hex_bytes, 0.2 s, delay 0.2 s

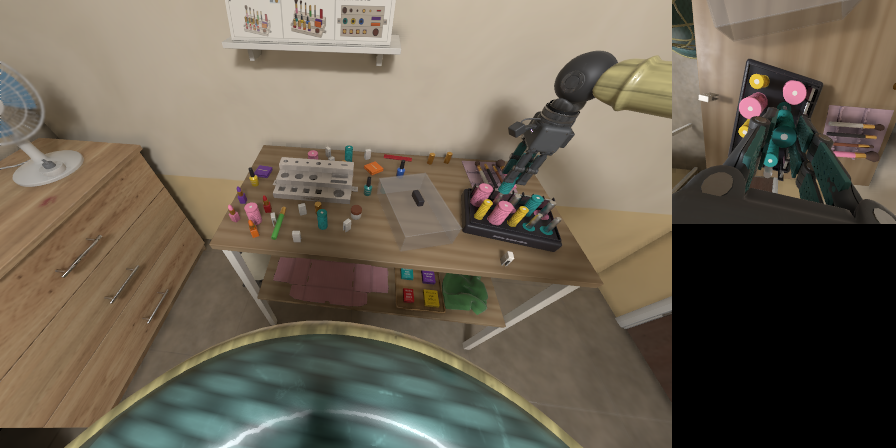R 481 413 519, 0 100 0, 29 0 96, 26. Camera 582, 0 77 64, 100 0 0

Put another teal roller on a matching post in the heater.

7F67F889D800800800D95
